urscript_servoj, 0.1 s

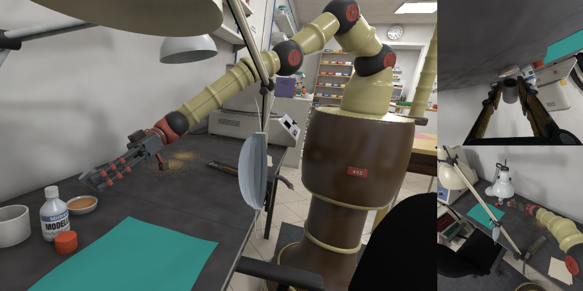R joints 53 56 63 9 104 37 -105, 707 -629 56, 90 -22 -38, 35 88 31, 36. Torso joints 259. Camera 1088 -185 313, -90 -34 -28, -37 93 8
servoj([0.9264, 0.9851, 1.0997, 0.1612, 1.8208, 0.6503, -1.8404])
rq_move(185)
set_torso([0.259])

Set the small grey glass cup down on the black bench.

servoj([0.9643, 0.9370, 1.1376, 0.2209, 1.8504, 0.7238, -1.7308])
rq_move(206)
